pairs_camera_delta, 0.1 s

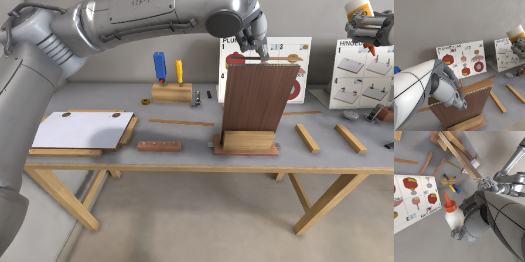R 427 -279 438, -17 -69 70, -92 37 15, 37, tips 14 24 134, 25 77 135, 7 78 135, -11 72 131. L 165 -185 430, 51 66 55, -3 65 -76, 4, tips 17 -36 122, 18 -65 124, 7 -47 73, -11 -45 65. Base. Camera 454, 0 -76 -65

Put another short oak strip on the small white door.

R: position x=+0 y=+0 z=+0 grip=-15 thumb thumb_x=+1 thumb_y=+29 thumb_z=-9 index index_x=-3 index_y=-18 index_z=-5 middle middle_x=-1 middle_y=-11 middle_z=-3 ring ring_x=+0 ring_y=+0 ring_z=+0 | L: position x=-2 y=+7 z=+6 rotation rx=-0.6 ry=+0.4 rz=-0.5 grip=-4 thumb thumb_x=+0 thumb_y=-3 thumb_z=-1 index index_x=+0 index_y=+4 index_z=-2 middle middle_x=+0 middle_y=+0 middle_z=+1 ring ring_x=+0 ring_y=+0 ring_z=+1 | base forward=+0 left=+0 turn_left=+0.0
